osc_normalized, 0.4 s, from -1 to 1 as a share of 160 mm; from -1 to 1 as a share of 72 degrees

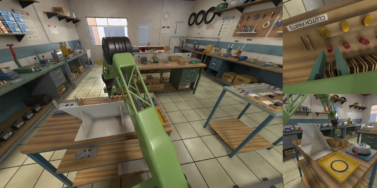R 908 148 40, 0 0 -100, -22 -98 0, 27. Base. Head -22 32. Camera 23 161 623, 78 -31 -54, -37 -93 0

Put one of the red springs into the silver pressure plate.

[-0.001, 0.001, -0.130, 0.000, 0.000, 0.000, 0.48, 0.000, 0.000, 0.000, 0.000, 0.000]
